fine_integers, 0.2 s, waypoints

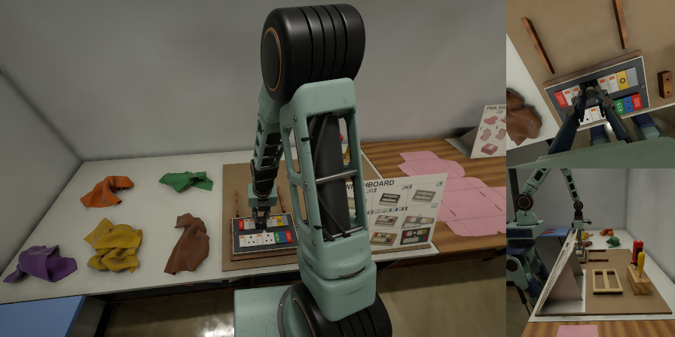R 369 69 105, 0 0 -100, -3 -100 0, 23. Base. Camera -1 129 780, 69 -5 -72, -8 -100 0
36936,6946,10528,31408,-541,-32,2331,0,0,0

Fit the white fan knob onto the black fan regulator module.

37035,6938,9828,31406,-551,25,1540,-10,6,1
